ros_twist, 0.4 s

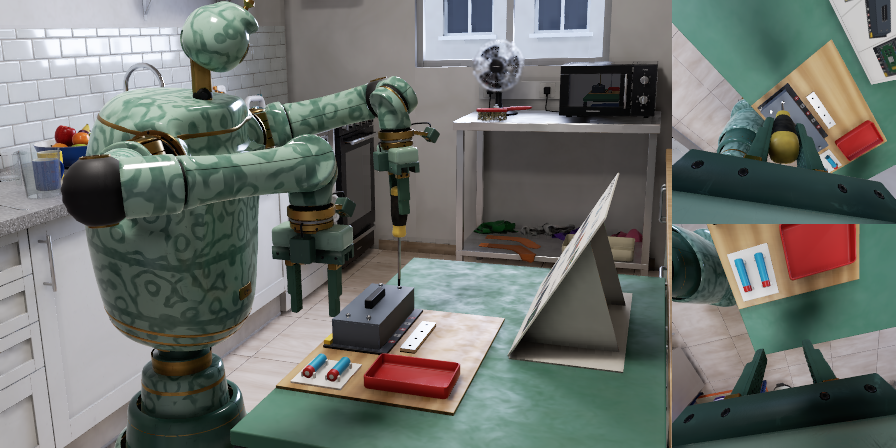R 417 -338 177, 0 1 -100, 99 -11 0, 50. L 454 103 230, 5 0 -100, 54 -84 3, 29. Base. Camera 768 -1375 568, -28 93 -24, 96 28 -3

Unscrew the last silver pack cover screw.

right_twist: {linear: {x: 0.000, y: 0.000, z: 0.000}, angular: {x: 0.00, y: 0.00, z: 0.00}}
right_gripper: {position: 0.050}
left_twist: {linear: {x: 0.000, y: -0.009, z: 0.000}, angular: {x: 0.01, y: -0.04, z: -2.22}}
left_gripper: {position: 0.019}
cmd_vel: {linear: {x: 0.000, y: 0.000}, angular: {z: 0.000}}
